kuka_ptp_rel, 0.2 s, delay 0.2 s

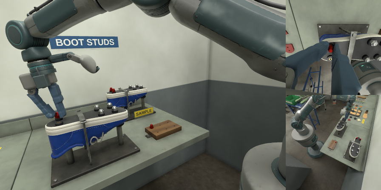R joints -31 49 56 -4 82 -121, 620 337 191, -6 -13 -99, -45 -88 14, 14. Torso joints 135. Camera 88 420 353, 74 -63 -25, -66 -75 -7

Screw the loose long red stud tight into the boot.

PTP_REL {A1 0.95, A2 -0.37, A3 0.71, A4 3.33, A5 -0.98, A6 24.00}
GRIP(9.4)
